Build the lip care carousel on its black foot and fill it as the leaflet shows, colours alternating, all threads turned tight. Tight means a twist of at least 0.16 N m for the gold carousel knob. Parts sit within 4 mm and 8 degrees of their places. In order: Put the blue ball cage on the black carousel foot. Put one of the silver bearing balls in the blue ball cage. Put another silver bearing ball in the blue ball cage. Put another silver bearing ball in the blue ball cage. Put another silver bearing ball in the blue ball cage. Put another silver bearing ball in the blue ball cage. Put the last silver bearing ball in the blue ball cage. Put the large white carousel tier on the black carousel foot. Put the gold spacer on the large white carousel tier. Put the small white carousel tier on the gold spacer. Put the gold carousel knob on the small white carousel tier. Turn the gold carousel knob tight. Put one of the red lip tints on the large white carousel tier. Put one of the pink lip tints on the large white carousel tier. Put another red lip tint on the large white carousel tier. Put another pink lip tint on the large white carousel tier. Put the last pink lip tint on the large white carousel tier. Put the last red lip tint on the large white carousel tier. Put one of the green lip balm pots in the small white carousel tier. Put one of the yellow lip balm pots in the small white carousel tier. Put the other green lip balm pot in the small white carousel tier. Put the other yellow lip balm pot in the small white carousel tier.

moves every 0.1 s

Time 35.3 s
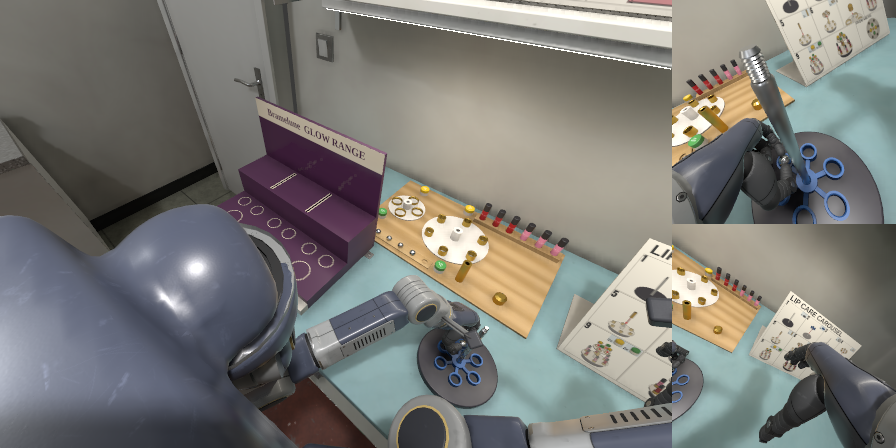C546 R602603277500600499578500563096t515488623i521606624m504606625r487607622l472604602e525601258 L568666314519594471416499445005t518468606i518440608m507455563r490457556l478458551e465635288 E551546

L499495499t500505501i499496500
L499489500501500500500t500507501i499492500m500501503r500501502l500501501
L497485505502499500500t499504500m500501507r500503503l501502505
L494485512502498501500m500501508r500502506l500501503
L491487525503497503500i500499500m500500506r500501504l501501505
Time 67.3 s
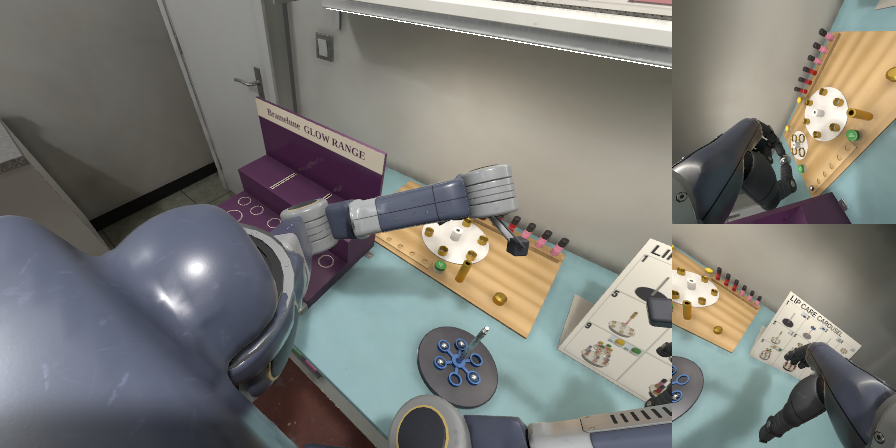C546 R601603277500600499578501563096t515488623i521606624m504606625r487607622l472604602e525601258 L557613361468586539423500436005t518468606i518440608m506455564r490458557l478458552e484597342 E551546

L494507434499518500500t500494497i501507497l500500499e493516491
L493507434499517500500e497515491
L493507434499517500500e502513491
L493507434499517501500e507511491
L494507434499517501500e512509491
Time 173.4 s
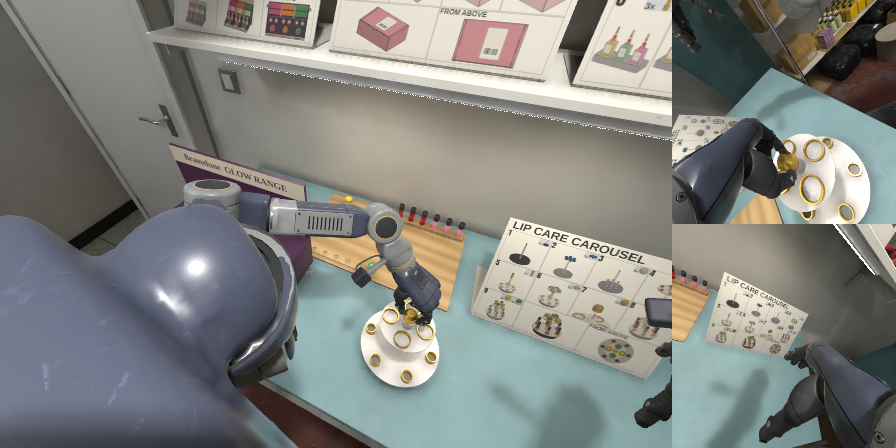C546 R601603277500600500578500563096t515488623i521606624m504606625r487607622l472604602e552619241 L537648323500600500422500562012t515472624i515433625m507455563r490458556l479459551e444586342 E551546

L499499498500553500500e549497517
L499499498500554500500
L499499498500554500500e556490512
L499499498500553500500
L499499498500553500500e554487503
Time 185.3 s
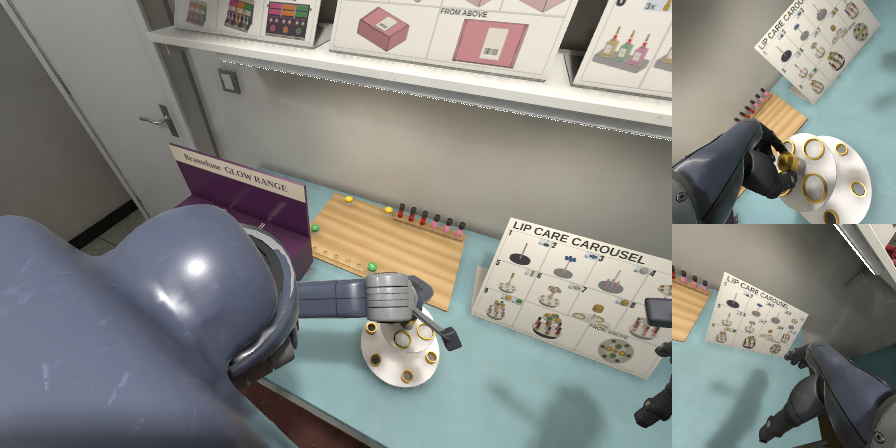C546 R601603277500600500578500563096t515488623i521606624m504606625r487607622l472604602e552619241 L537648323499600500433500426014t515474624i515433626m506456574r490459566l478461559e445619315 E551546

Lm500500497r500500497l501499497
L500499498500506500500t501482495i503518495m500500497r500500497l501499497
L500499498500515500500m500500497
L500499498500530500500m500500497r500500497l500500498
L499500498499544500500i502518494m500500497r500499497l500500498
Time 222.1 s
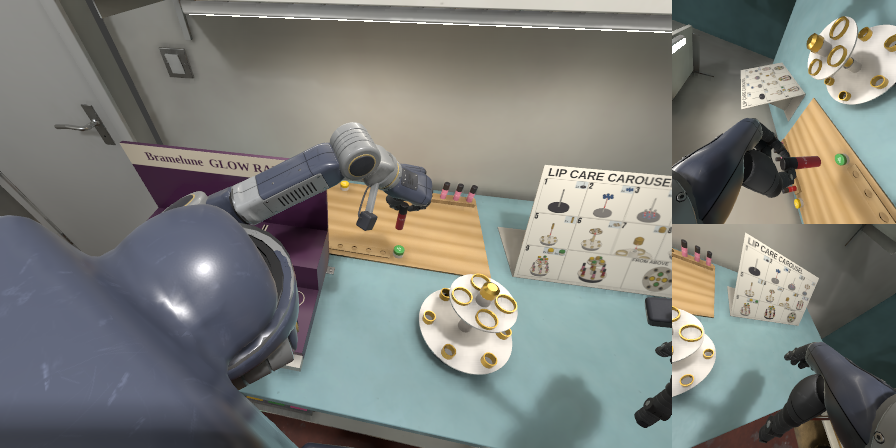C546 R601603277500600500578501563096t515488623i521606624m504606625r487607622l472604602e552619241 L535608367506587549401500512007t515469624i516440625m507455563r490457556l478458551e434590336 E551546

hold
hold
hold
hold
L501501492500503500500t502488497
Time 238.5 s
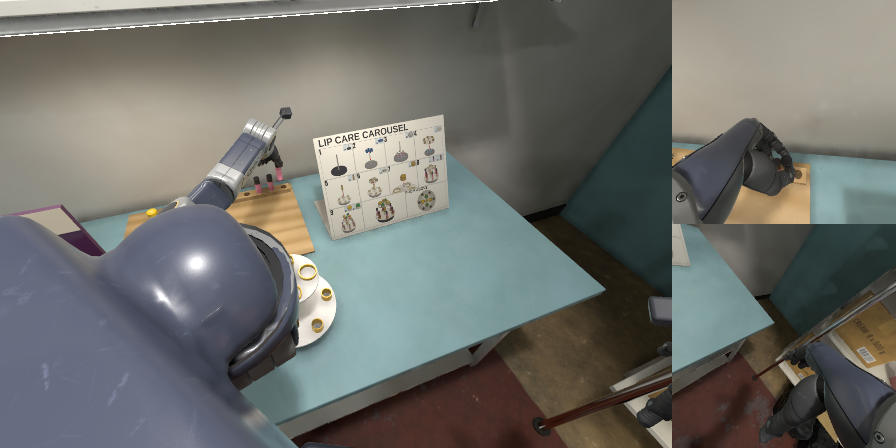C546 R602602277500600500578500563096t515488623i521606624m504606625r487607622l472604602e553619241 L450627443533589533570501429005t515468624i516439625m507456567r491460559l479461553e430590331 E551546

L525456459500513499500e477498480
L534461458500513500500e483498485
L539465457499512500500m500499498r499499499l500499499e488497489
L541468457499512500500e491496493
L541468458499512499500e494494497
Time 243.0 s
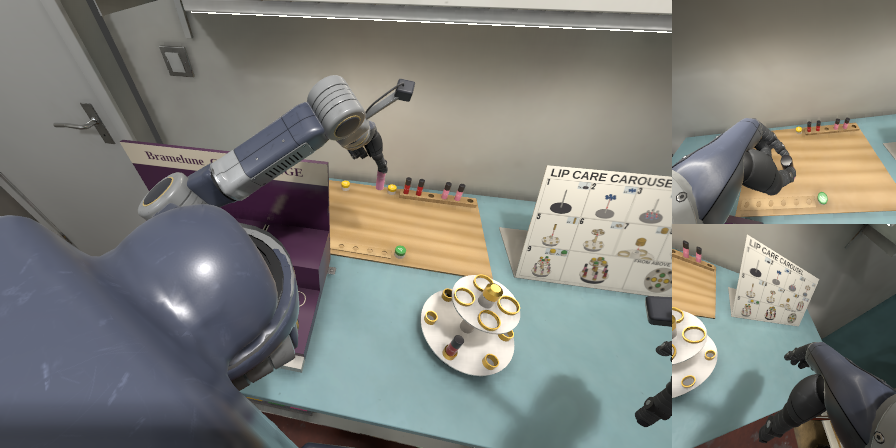C546 R602602277500600499578500563096t515488623i521606624m504606625r487607622l472604602e553619241 L522590383547588504508500400005t515468624i516439625m507455563r490457556l478458551e432581336 E551546

hold
hold
L502503493
L504509487
L510516476
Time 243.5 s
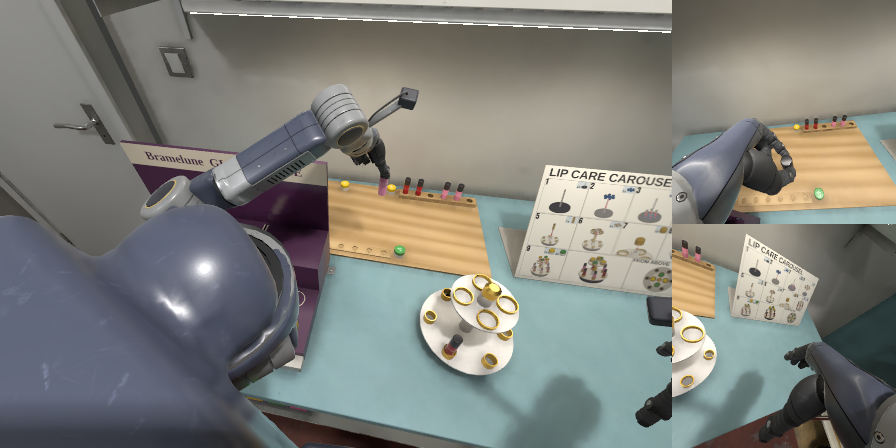C546 R602603277500600500578500563096t515488623i521606624m504606625r487607622l472604602e553619241 L524593379547588504508500400005t515468624i516439625m507455563r490457556l478458551e432582336 E551546

L516522466e507512500
L520528458e510514501
L521531454e515519501
L522533451e521521502
L523534450e526519504
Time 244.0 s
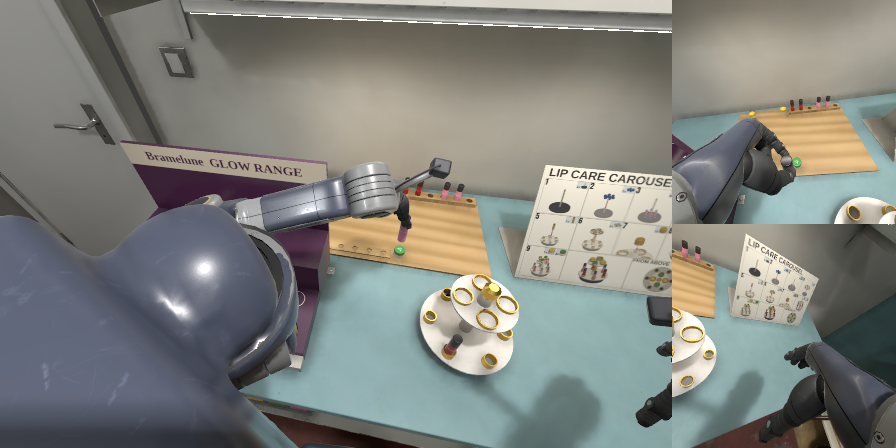C546 R602603277500600500578500563096t515488623i521606624m504606625r487607622l472604602e553619242 L535610355547588504508500400005t515468624i516439625m507455563r490457556l478458551e439592337 E551546

L523535450e531519505
L523535451e535520503
L521533453e536521500
L519529457e537519498
L515523466e531516497
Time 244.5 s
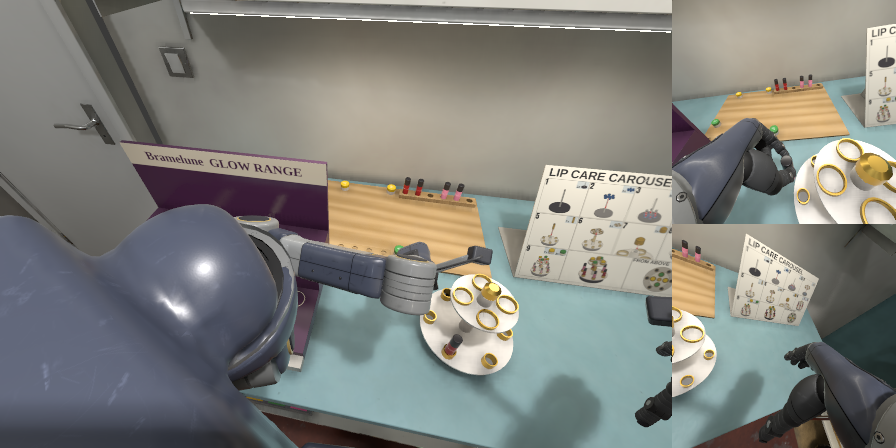C546 R601603277500600500578500563096t515488623i521606624m504606625r487607622l472604602e553619242 L547628331547588504508500400005t515468624i516439625m507455563r490457556l478458551e457603338 E551546

L511516475e523511496
L506509485
L502504493
hold
hold
hold
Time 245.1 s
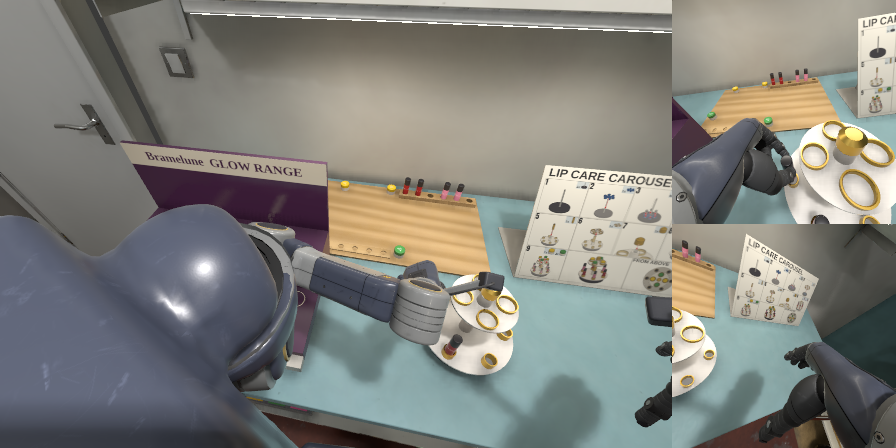C546 R601603277500600500578500563096t515488623i521606624m504606625r487607622l472604602e553619242 L549632325547588504508500400005t515468624i516439625m507455563r490457556l478458551e464606336 E551546

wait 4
L499500499
hold
hold
hold
L501505499
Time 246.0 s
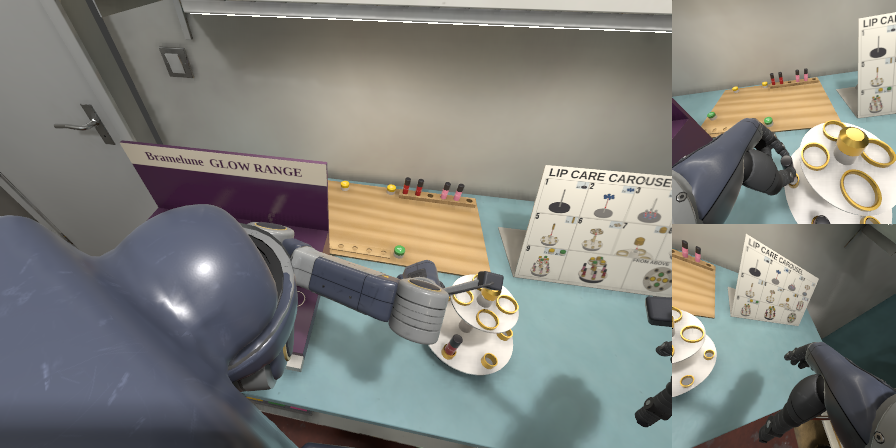C546 R601603277500600500578500563096t515488623i521606624m504606625r487607622l472604602e553619242 L549632326547588504508500400005t515468624i516439625m507455563r490457556l478458551e463606336 E551546

L502511498
L501512498
L499511499
L499511499
L500509499
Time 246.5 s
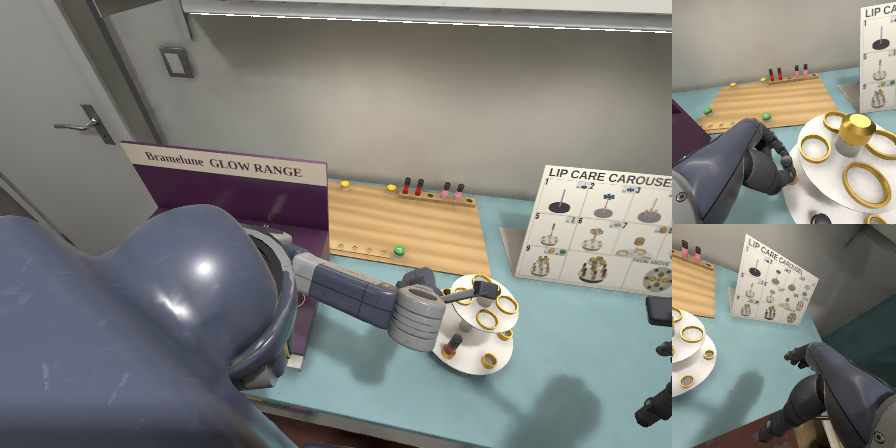C546 R601603277500600500578500563096t515488623i521606624m504606625r487607622l472604602e553619242 L549638326547588504508500400005t515468624i516439625m507455563r490457556l478458551e462608335 E551546

L500505499
hold
hold
hold
L499499498501500501500t501494498i501506498
Lt500499500i500501500e503498503
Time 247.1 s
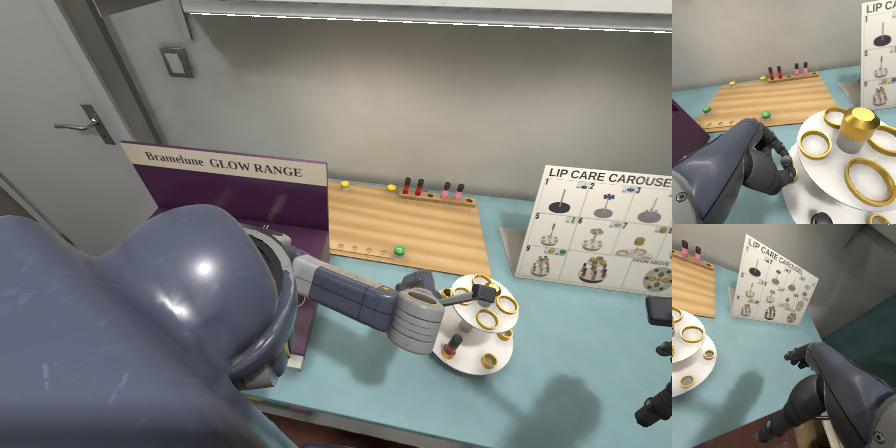C546 R601603277500600500578500563096t515488623i521606624m504606625r487607622l472604602e553619242 L549640325546589504508501400006t516468624i516439625m507455563r490457556l478458551e462608334 E551546

L500500499500500500500t500502500i500499500
L500498499t500503500i500497500
L500492499t500504500i500496500
L499485499t500505500i500495500m500500502r500501502l500501501
L495484499500498500500m500500506r500500504l501503503
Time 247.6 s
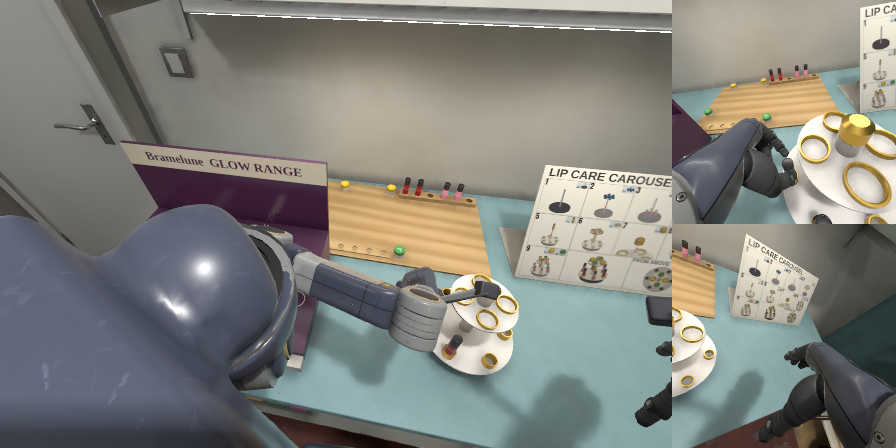C546 R601603277500600500578500563096t515488623i521606624m504606625r487607622l472604602e553619242 L549637326546589504508501400011t515472624i516435625m507455563r490457556l478458551e463607335 E551546

L489486502500497500500m500502507r500501503l501502505
L482490514500494500500i500499500m499501507r500502506l500501504e485494502
L476493527500491500500i499499500m499500505r500502505l500500502e474491501
L474498539500489500500m500500502r500501505l500500503e467491497
L475503547500488500500m500500502r500500502e465491494
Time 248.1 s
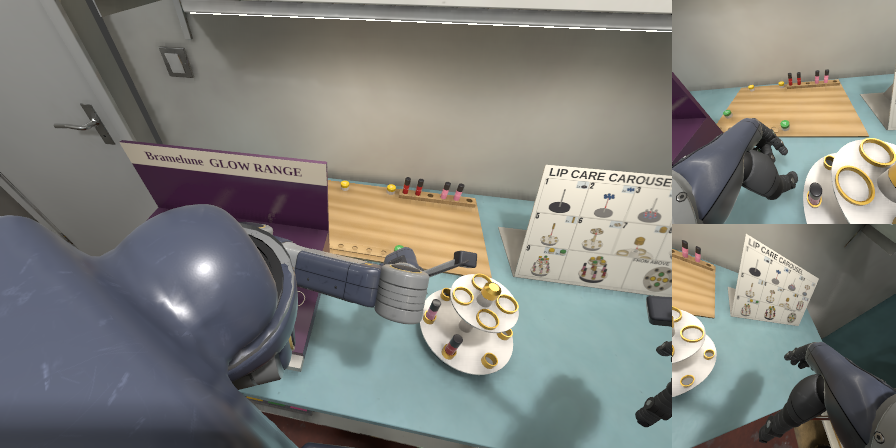C546 R601602277500600500578500563096t515488623i521606624m504606625r487607622l472604602e553619242 L539632337545589510521500402016t515475624i515431625m506457573r490460564l479461556e452604335 E551546

L477506552501488500500r500500502l500500503e470491493
L479508553501489500500e476492494
L480508553500489500500e482494495
L481508552500489500500e488496497
L482507547501490500500e493496499
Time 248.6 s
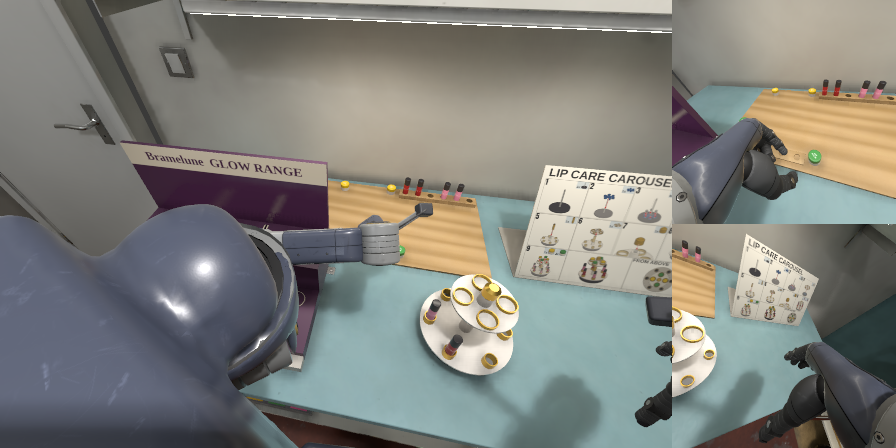C546 R601603277500600500578500563096t515488623i521606624m504606625r487607622l472604602e553619242 L528637367542589519541500409016t515475624i515431625m506457574r490460566l478461559e440600332 E551546

L484506540501491500500e497497500
L489504529501493500500e500498501
L493502518500496500500e501499502
L497500508500498500500e501500501
Le501500501
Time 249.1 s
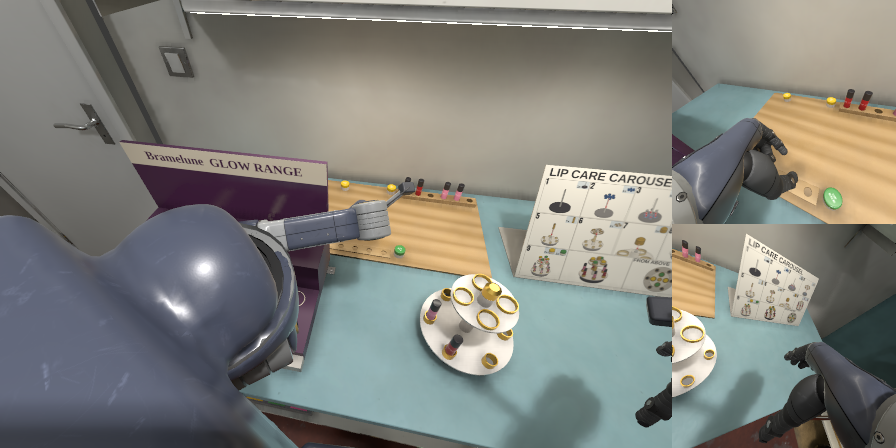C546 R601603277500600500578500563096t515488623i521606624m504606625r487607622l472604602e553619242 L522639382540589524551500414016t515475624i515431625m506457574r490460566l478461559e439599332 E551546

L499499499
hold
B501500499
B506494492
B516484480
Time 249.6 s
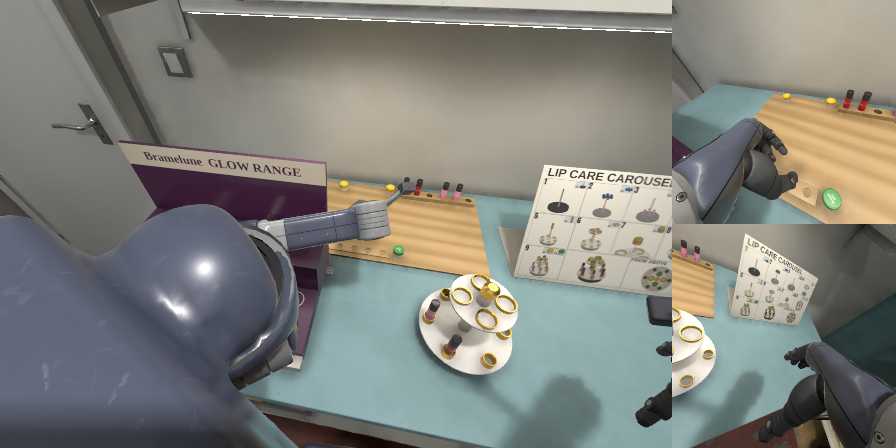C546 R602602277500600500578500563096t515488623i521606624m504606625r487607622l472604602e554619241 L522639382540588524551500414016t515475624i515431625m506457574r490460566l478461559e440599332 E551546

B526474467
B534466456
L506500498 B538461450
B539461449
B535464453
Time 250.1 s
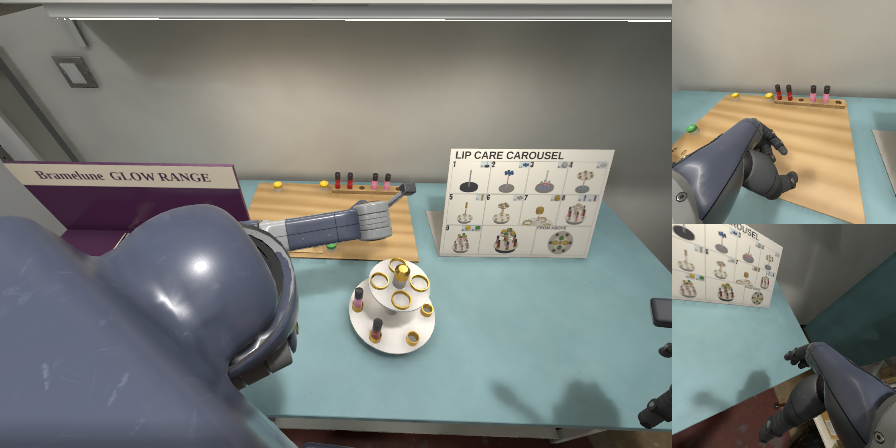C546 R602603277499600500578501563096t515488623i521606624m504606625r487607622l472604602e552619241 L522639382539589524551501414016t515475624i515431625m506457574r490460566l478461559e438599332 E551546

B529470461
B520480473
B509491487
hold
hold
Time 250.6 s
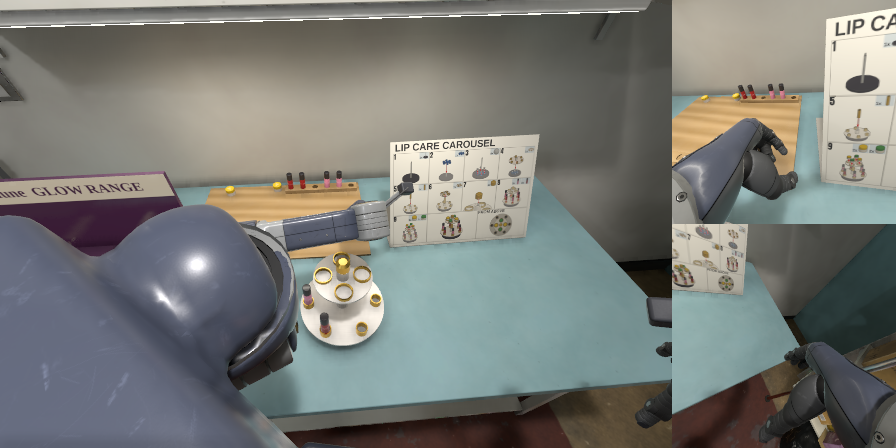C546 R600603277499600500578500563096t515488623i521606624m504606625r487607622l472604602e551619242 L521639382539589524551501414016t515475624i515431625m506457574r490460566l478461559e437599332 E551546

hold
hold
hold
hold
hold
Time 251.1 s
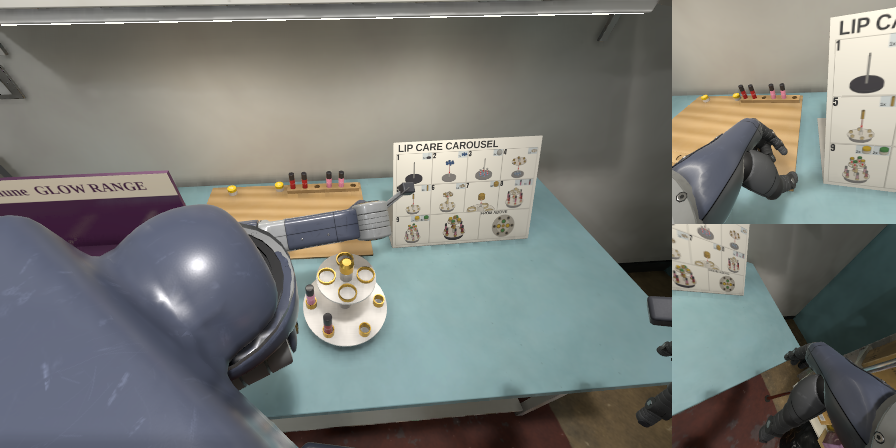C546 R601603277500600500578500563096t515488623i521606624m504606625r487607622l472604602e552619242 L522639382540589524551500414016t515475624i515431625m506457574r490460566l478461559e438599332 E551546

hold
hold
E499500
E487500
E463500
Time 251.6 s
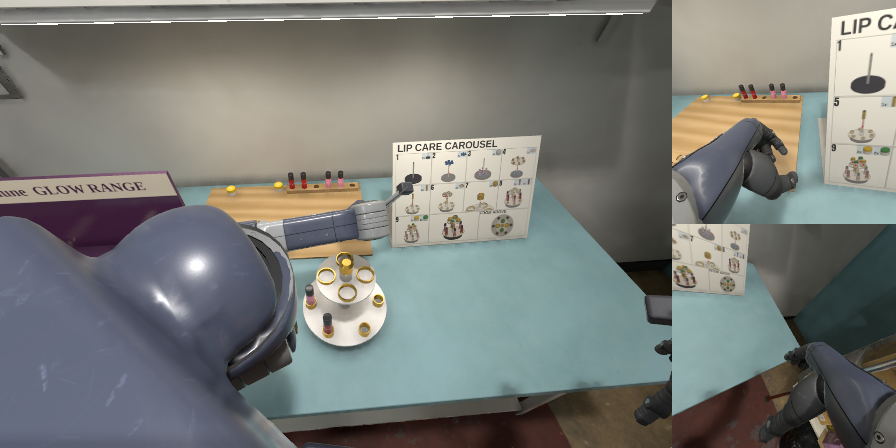C546 R601602278500600500577500564096t515488623i521606624m504606625r487607622l472604602e553619242 L520639383539589524552500415016t515475624i515431625m506457574r490460566l478461559e437599331 E550546

E441499
E436499
E452499
hold
hold
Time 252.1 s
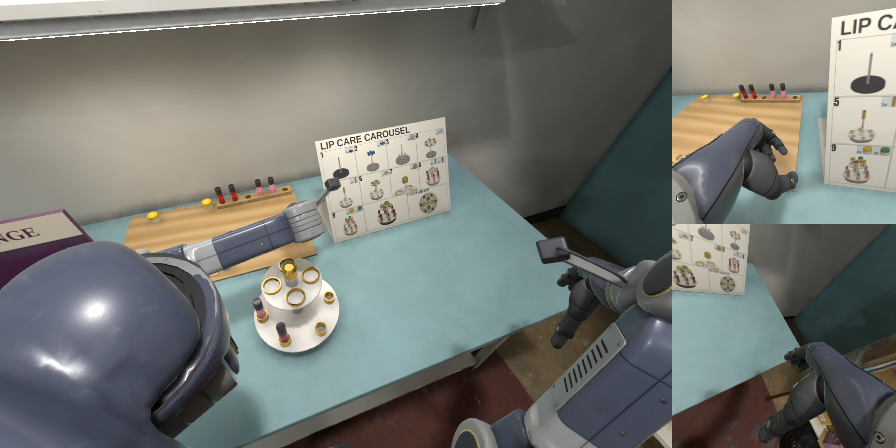C545 R584603304500600500557500582096t515488623i521606624m504606625r487607622l472604602e547619257 L478639383532589534573500432016t515475624i515431625m506457574r490460566l478461559e412599312 E535545

hold
hold
hold
hold
L494498502500499500500
L485498507500497500500
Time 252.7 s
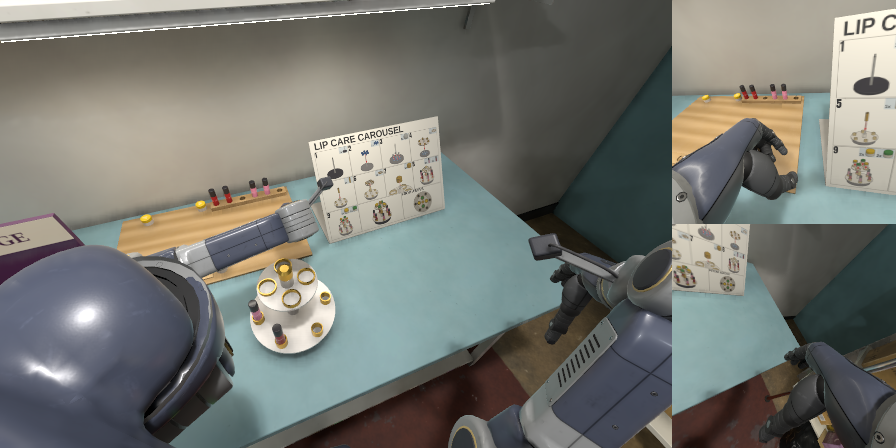C545 R583603305500600500556500583096t515488623i521606624m504606625r487607622l472604602e547619257 L475639384531589535574500433016t515475624i515431625m506457574r490460566l478461559e411599311 E534545

L472497514500495500500e491495494
L462496519500494500500e488492492
L453496524500493500500e487491492
L447496528501492500500e489491493
L444495529501491500500e491491495
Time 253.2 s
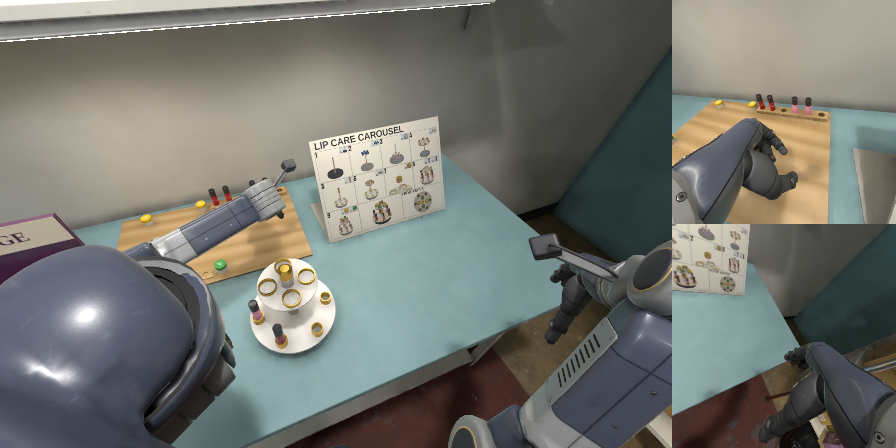C545 R583603305500600500556500583096t515488623i521606624m504606625r487607622l472604602e547619257 L454638396527589538582500442016t515475624i515431625m506457574r490460566l478461559e405595306 E534545

L443494529500490500500e493490499
L443495529500490500500e496490503
L443494530501491500500e499489507
L443494530501491500500e501489510
L444495529501490500500e505490514
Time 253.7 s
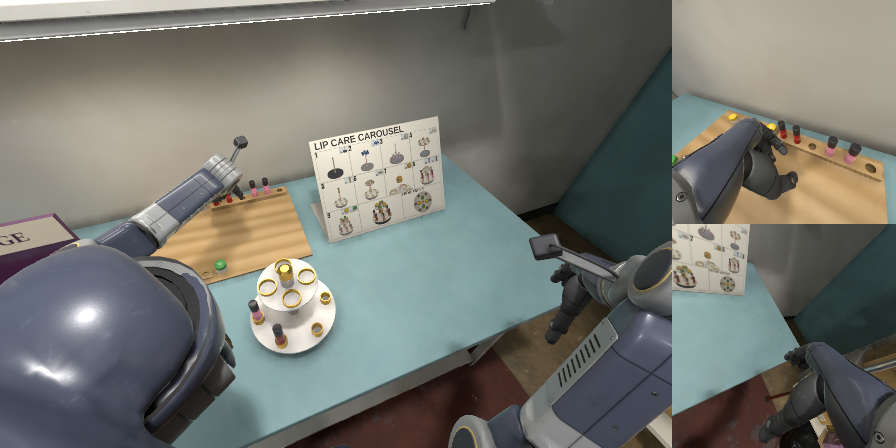C545 R583602305500600500556500583096t515488623i521606624m504606625r487607622l472604602e547619257 L418635415519588543591500459016t515475624i515431625m506457574r490460566l478461559e403589308 E534545

L447495528501491500500e508489517
L452495525500492500500e510488519
L462496519500493501500e511491518
L473497514501495501500e510493515
L485497507
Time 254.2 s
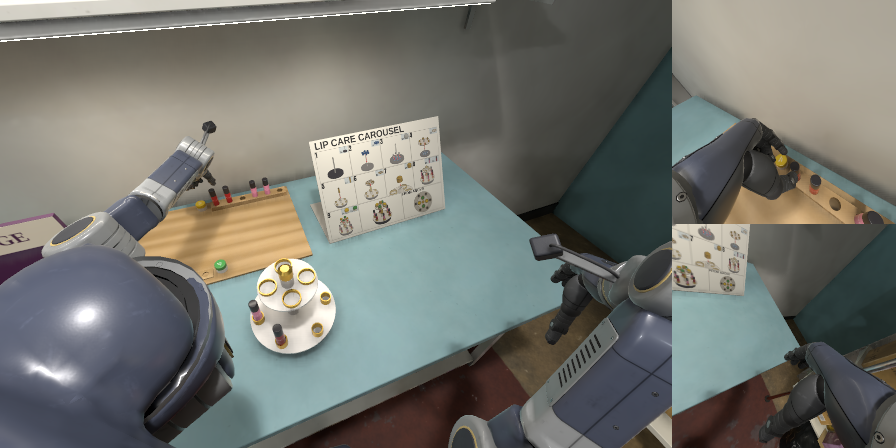C545 R583603305500600500556500583096t515488623i521606624m504606625r487607622l472604602e547619257 L397634427514588545596500471016t515475624i515431625m506457574r490460566l478461559e408584317 E534545

L494498502
L498498500500499500500
hold
hold
hold
hold
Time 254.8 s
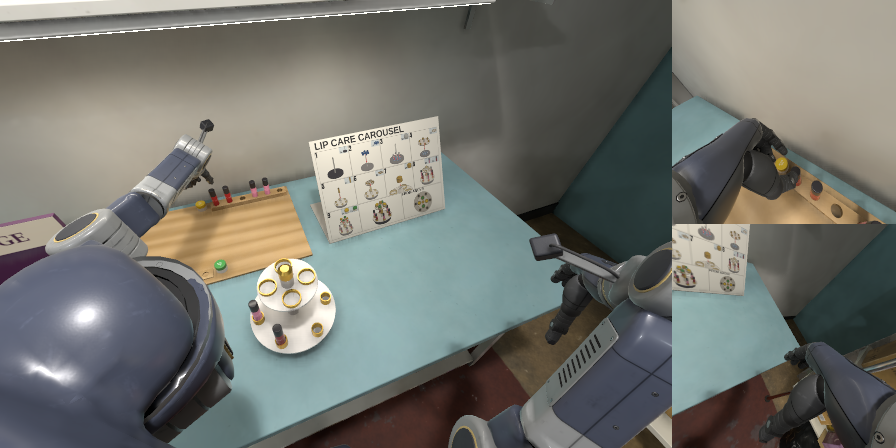C545 R583603305500600500556500583096t515488623i521606624m504606625r487607622l472604602e547619257 L395634428514588545596499472016t515475624i515431625m506457574r490460566l478461559e409583318 E534545

L501499498
L501500498
L501506500
L502513503501500501500
L503520504
L503525504
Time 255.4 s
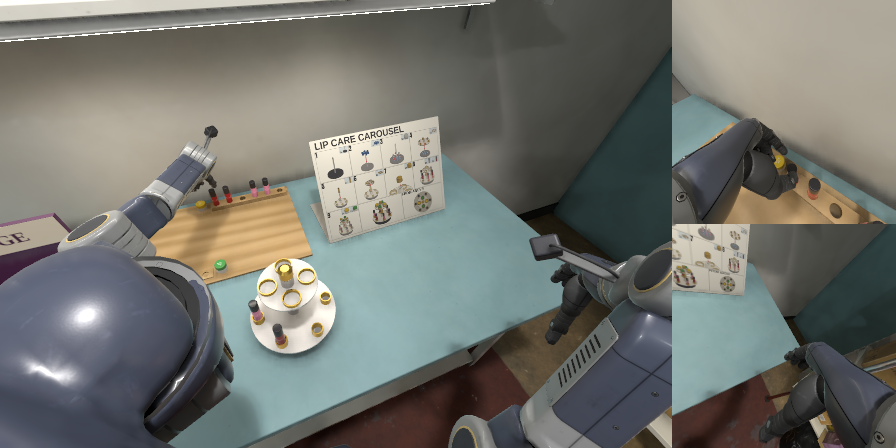C545 R583603305500600500556500583096t515488623i521606624m504606625r487607622l472604602e547619257 L396639429513588545596500472016t515475624i515431625m506457574r490460566l478461559e411586319 E534545

L502522502
L501515500
L500507498
hold
hold
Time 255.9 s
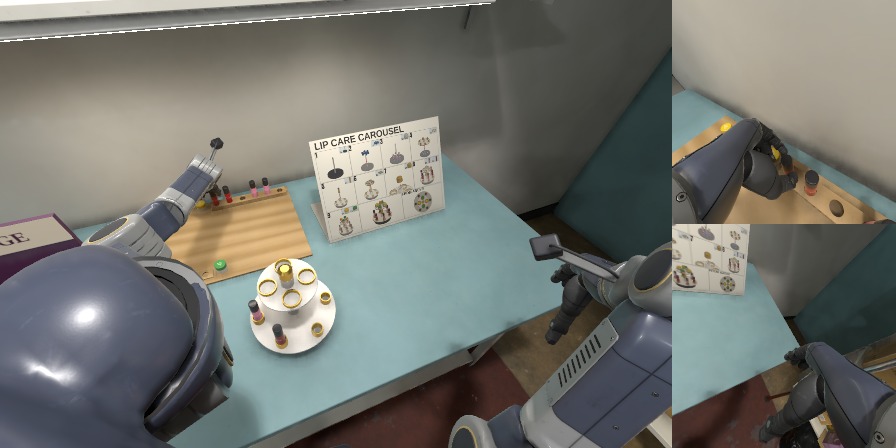C545 R583603305500600500556500583096t515488623i521606624m504606625r487607622l472604602e547619257 L397647430513588545596500472016t515475624i515431625m506457574r490460566l478461559e415589321 E534545

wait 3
L501498498
hold
L501498498
hold
hold
Lt500496500i500504500
Lt500495500i500505500
Li500505500
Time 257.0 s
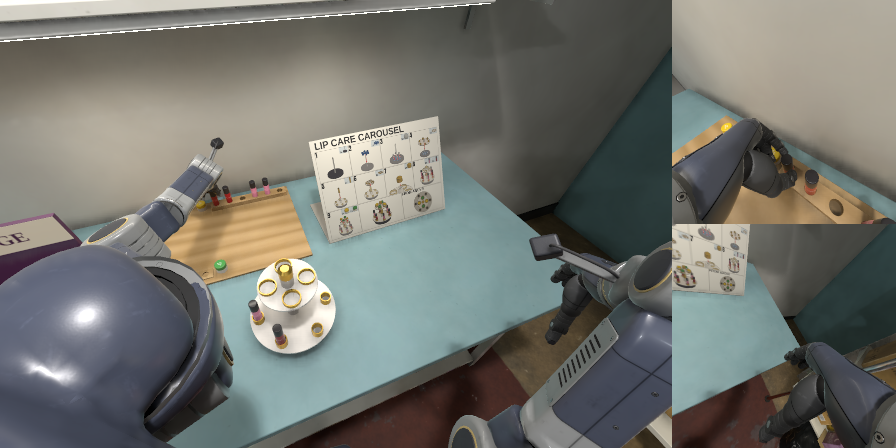C545 R583603305500600500556500583096t515488623i521606624m504606625r487607622l472604602e547619257 L397647430513588545596500472010t515471624i515434625m506457574r490460566l478461559e414589321 E534545

Lt499496500i500505500
Lt500496500i501505500
Li501505500
Lt500499499i500502499
Lt501494498i501507498m500500499r500500499
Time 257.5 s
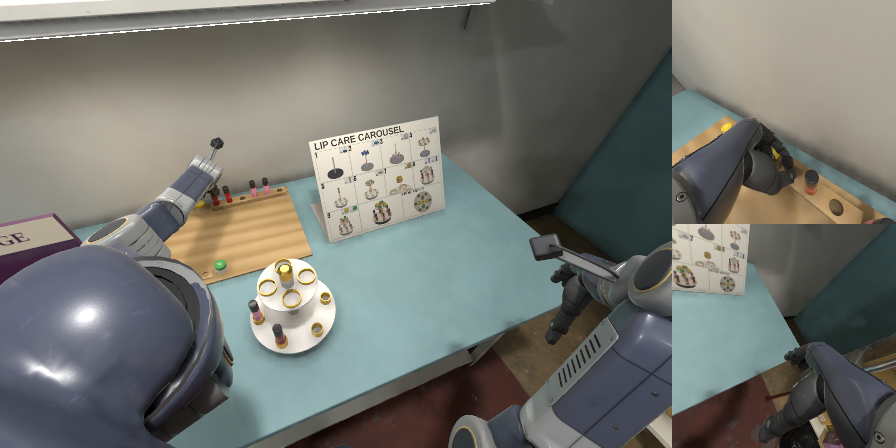C545 R583603305500600500556500583096t515488623i521606624m504606625r487607622l472604602e547619257 L397647430513588545596500472007t515469624i516438626m506457574r490460566l478461559e414589321 E534545

Lt501489496i501511496m500500497r500500497l501500497
Lt501487496i502512496
L500497499m500500497r500500497
L501490498t501488497m500500497r500500497l501499498
L502482498m500500497l501499498
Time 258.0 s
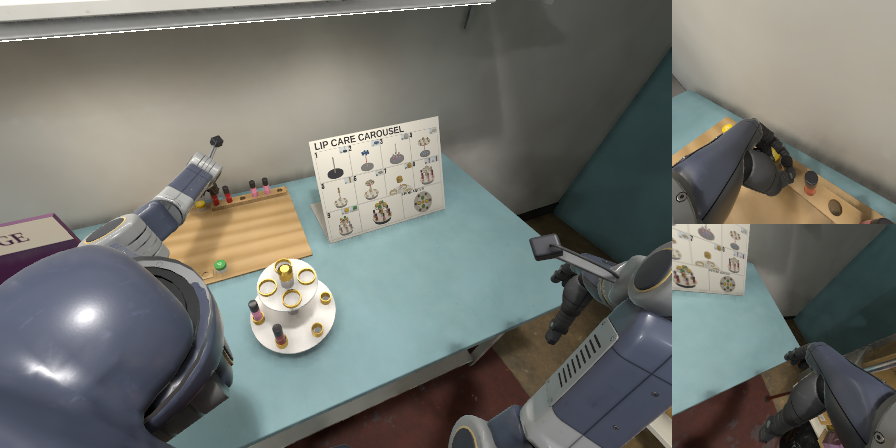C545 R583603305500600500556500583096t515488623i521606624m504606625r487607622l472604602e547619257 L397644430513588545596500472005t515468624i516439625m506457569r490460562l479460555e414588320 E534545

L508483495500503500500m500500497r500500497l500500498e491493495
L517487490500508500500m500500497r500500497l500500498
L531491484500513500500
L543493479500518500500m500500497r500499497l500499498
L552493475500522500500e484506477
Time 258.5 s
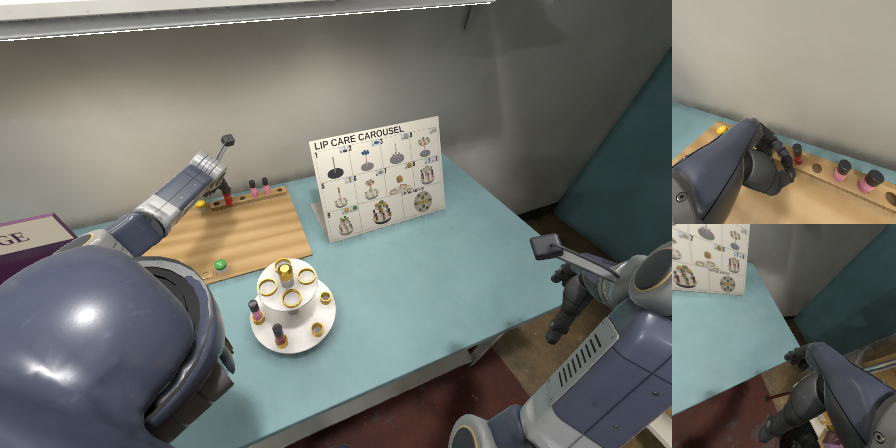C545 R583602305500600500556500583096t515488623i521606624m504606625r487607622l472604602e547619257 L410639424521588542589501454005t515468624i516439625m506457566r491460558l479460553e406589312 E534545

L557492473500525500500e486503479
L559492472500526499500m500499498r499499499l500499499e489502482
L559492473499525499500e492500487
L559493473499525500500e494498492
L559493473500526500500t502488496r500498499e495496496
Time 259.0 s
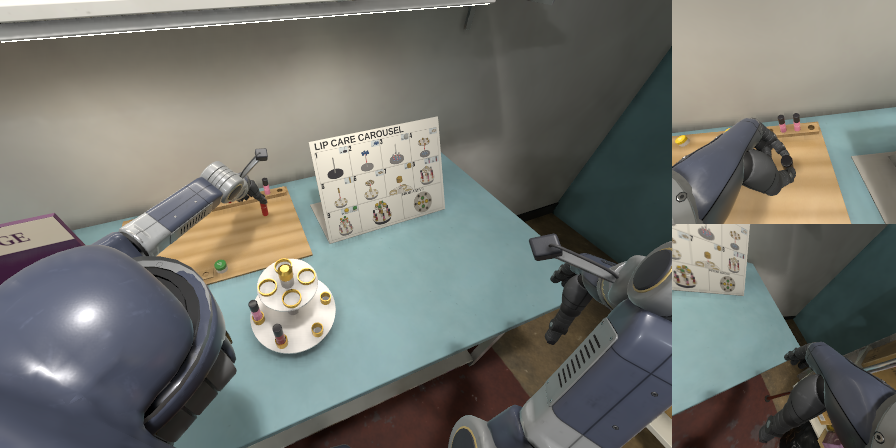C545 R583603305500600500556500583096t515488623i521606624m504606625r487607622l472604602e547619257 L446635408539588526555501416005t515468624i516439625m507456563r490458556l478458551e400590304 E534545

L559492473500526499500e497494500
L559491473500525499500e500493505
L559491474500525500500e503492510
L559492474500525500500e505491514
L560492474500525499500e508492517
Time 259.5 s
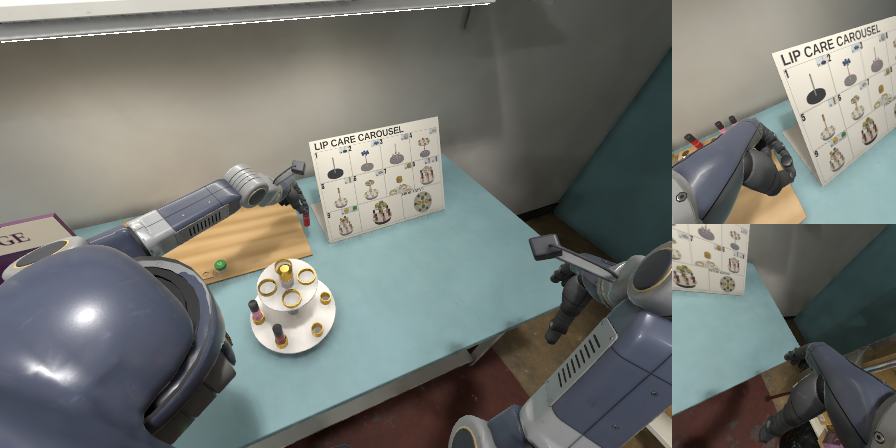C545 R583603305500600500556500583096t515488623i521606624m504606625r487607622l472604602e547619257 L475632394546588508515501401005t516468624i516439625m507456563r490457556l478458551e401586307 E534545

L560492473499525499500e511491521
L559492473500525500500e515491524
L559492473500525500500e519493526
L560492473500525499500e524495528
L559491474500525499500e528496528
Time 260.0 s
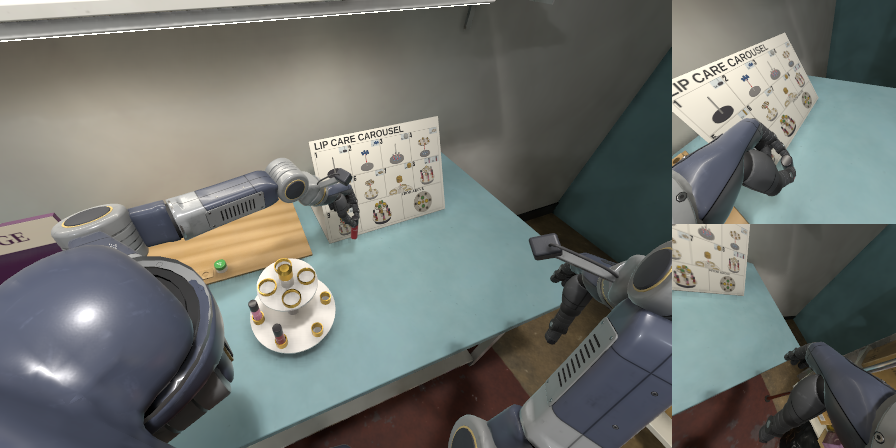C545 R583602305500600500556500583096t515488623i521606624m504606625r487607622l472604602e547619257 L512627377544588483463500407005t516468624i516439625m507456563r490457556l478458551e409581320 E534545

L556492476500523500500e531498527
L550493477500520500500e532499524
L537495482500515500500e525500517
L524496489500510499500e518501511
L511497494
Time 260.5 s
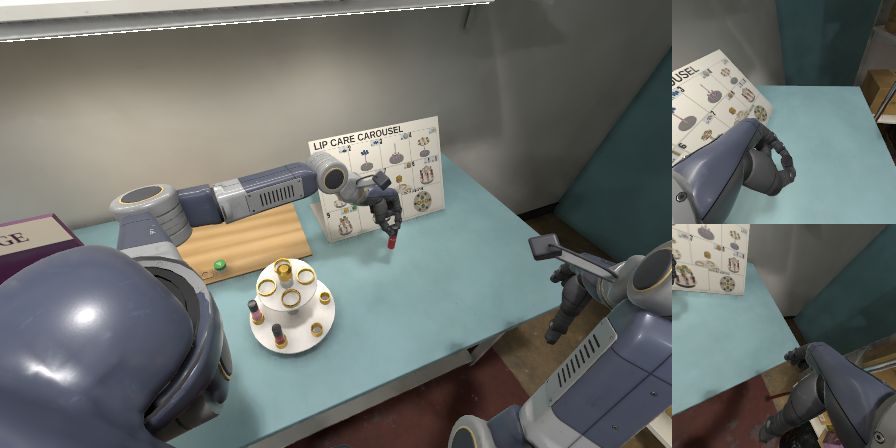C545 R583602305500600500556500583096t515488623i521606624m504606625r487607622l472604602e546619257 L532625368537588470437500422005t516468624i516439625m507456563r490457556l478458551e423581331 E534545

L503498497
hold
hold
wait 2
L500500499
hold
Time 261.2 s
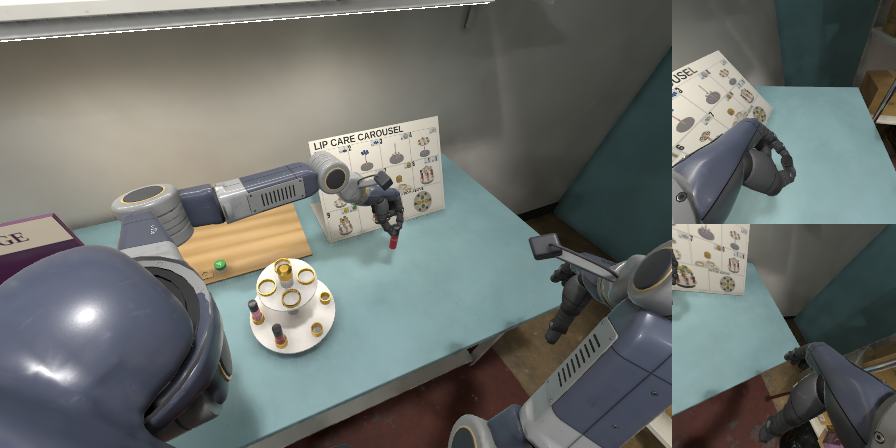C545 R583602305500600500556500583096t515488623i521606624m504606625r487607622l472604602e547619257 L532625368537588470437500422005t516468624i516439625m507456563r490457556l478458551e424581331 E534545

hold
hold
B499501503
B498503513
L499499498 B495505528
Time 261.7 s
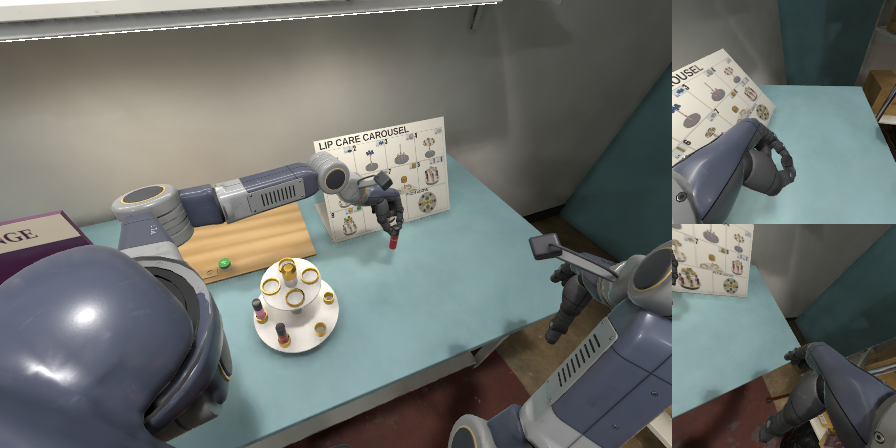C545 R583603305500600500556500583096t515488623i521606624m504606625r487607622l472604602e546619257 L532625368537588470437500422005t516468624i516439625m507456563r490457556l478458551e425581332 E534545

B492508542
L497499499 B490511553
B489513561
B487514568
B487514571
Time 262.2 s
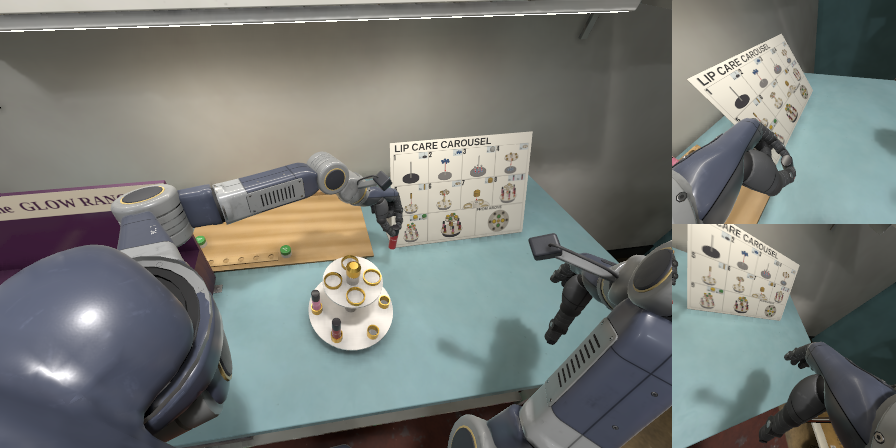C546 R583602305500600500556500583096t515488623i521606624m504606625r487607622l472604602e549619255 L532625368537588470437500422005t516468624i516439625m507456563r490457556l478458551e428581332 E534545

B487514571
B487513568
B488512562
B490510552
B493508541
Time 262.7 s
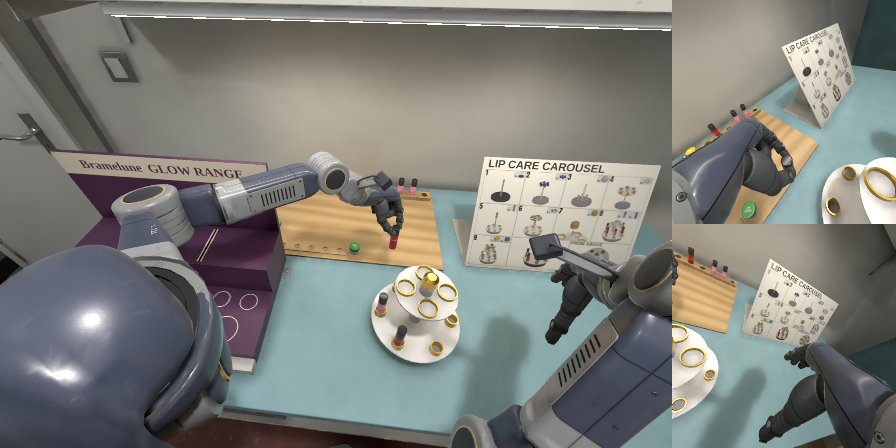C545 R583602305500600500556500583096t515488623i521606624m504606625r487607622l472604602e549619257 L533625368538588470437501422005t516468624i516439625m507456563r490457556l478458551e427581332 E534545

B495506528
B498503514
hold
hold
hold
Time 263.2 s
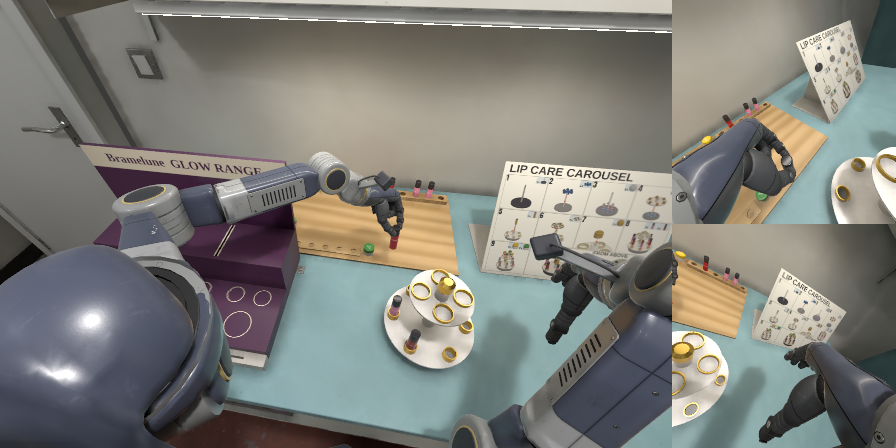C545 R583603305500600500556500583096t515488623i521606624m504606625r487607622l472604602e547619257 L532625368537588470437500422005t516468624i516439625m507456563r490457556l478458551e424581331 E534545

hold
hold
hold
hold
hold
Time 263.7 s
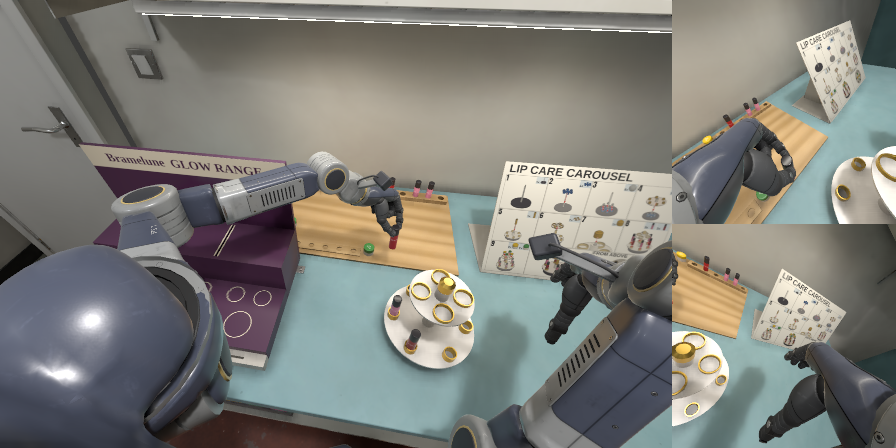C545 R583602305500600500556500583096t515488623i521606624m504606625r487607622l472604602e547619257 L532625368537588470437500422005t516468624i516439625m507456563r490457556l478458551e424581331 E534545

L502500493
L503500486
L506502477
L510504469
L513507464
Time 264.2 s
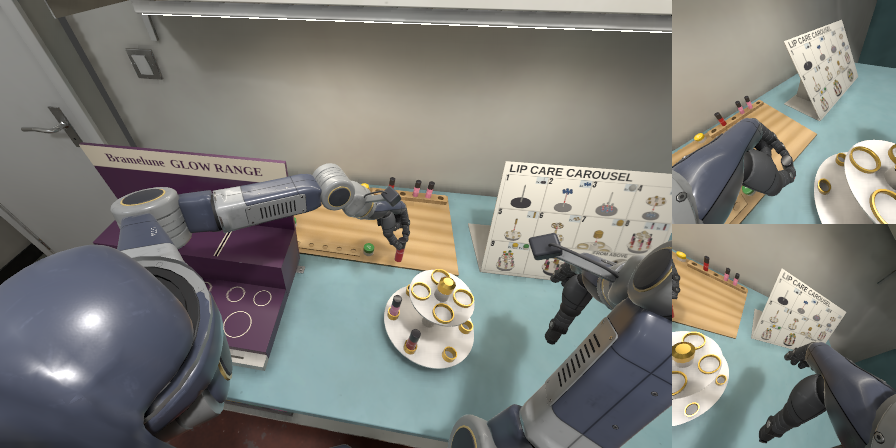C545 R583602305500600500556500583096t515488623i521606624m504606625r487607622l472604602e547619257 L535626359537588470437500422005t516468624i516439625m507456563r490457556l478458551e423582330 E534545

L515508464e507505502
L514508470e508504503
L511507479
L507505488500501500500
L503502494
